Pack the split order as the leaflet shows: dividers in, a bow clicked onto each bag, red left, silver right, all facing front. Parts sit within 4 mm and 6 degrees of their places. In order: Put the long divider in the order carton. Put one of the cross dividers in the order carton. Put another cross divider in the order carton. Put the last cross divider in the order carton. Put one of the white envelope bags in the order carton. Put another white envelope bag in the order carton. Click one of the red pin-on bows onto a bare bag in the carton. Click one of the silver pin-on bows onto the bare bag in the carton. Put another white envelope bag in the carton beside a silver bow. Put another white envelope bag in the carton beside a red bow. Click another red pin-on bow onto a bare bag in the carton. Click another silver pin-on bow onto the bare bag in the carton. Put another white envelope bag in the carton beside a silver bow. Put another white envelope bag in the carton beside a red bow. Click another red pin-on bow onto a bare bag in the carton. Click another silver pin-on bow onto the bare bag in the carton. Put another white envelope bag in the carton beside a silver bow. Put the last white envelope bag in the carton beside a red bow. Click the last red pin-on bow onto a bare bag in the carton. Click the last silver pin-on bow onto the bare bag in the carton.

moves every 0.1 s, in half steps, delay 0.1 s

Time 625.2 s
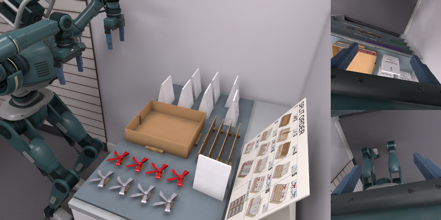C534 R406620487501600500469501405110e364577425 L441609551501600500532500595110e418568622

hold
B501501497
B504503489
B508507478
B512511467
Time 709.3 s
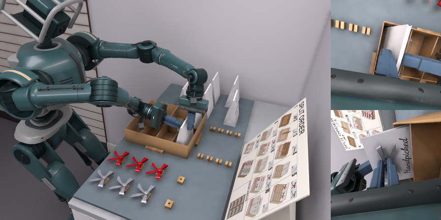C534 R517663466591519462483598508008e451605431 L524664461492597476408502539000e479610531

R501502496 L498500499
R497502497500502500500 L503500497
R496500499 L504500495
L503500497
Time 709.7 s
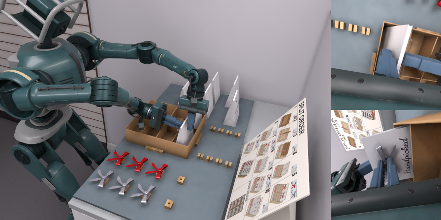C534 R517663465590518462483598508008e451605431 L524664461490597476408501540000e479610529

L501500498
hold
hold
R499502502500500500517 L503494500
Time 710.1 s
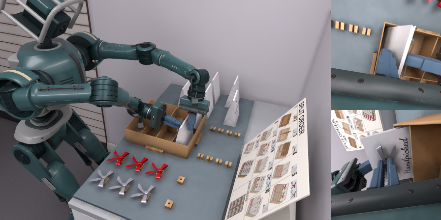C534 R516663465590518461484598508008e451605431 L525664460490597476408500540000e478611528

L504486498
L504466498
L503452500498500499500
R495500503 L500448500
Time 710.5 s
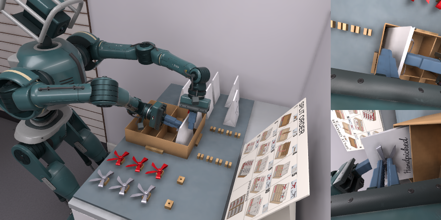C534 R516663465590518461484598508008e451605431 L525661460490597476408500540000e478609527

R488498505 L500454500
R475492508500500503500 L500462500
R462490504501498508500 L500470500
R450488491500496521500 L500484500
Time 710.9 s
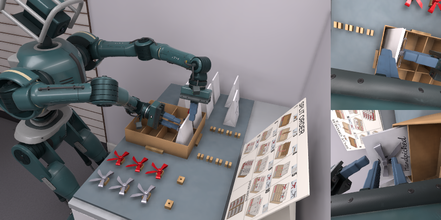C534 R514662467590519461483598508025e451605431 L525651460490597476408501540000e477604526

R443484472498494536500
R445482453498490554500
R450482444500484568500 L500500500
R459482452503478576500
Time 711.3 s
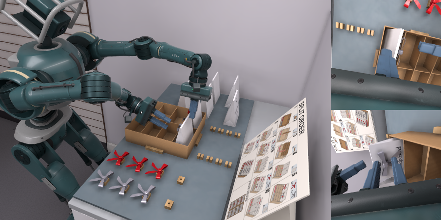C534 R502659462585541465459591506025e446595419 L525649460490597476408501540000e477604526

R468482467509472579500
R476480485512468579500
R480478496513466577500
R482478500514466575500
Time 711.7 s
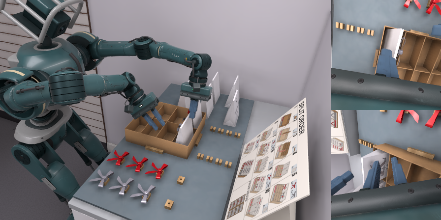C534 R495655454555581482417555497025e434585401 L525649460490597476408501540000e477603526

R482478500514468570500
R482480500512474560500
R484484500508480546500
R492490501505488525500
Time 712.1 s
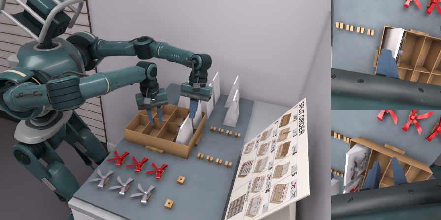C534 R491651454511599498403511479025e435588400 L525649460490597476408501540000e477603526

hold
hold
R500502500500500500500
R500502500
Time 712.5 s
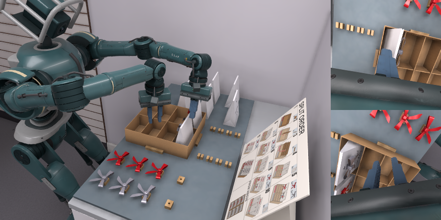C534 R490649454500600501403501474025e436589401 L525649460490597476408501540000e477603526

B500500499
B500502493
B499506482
B498511469
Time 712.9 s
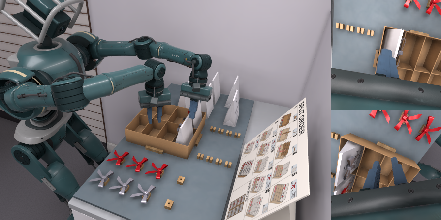C534 R490649454500600501403500475025e436590401 L525649459490597476408501540000e477603525

B498515456
B498519445
B498521436
B497524429
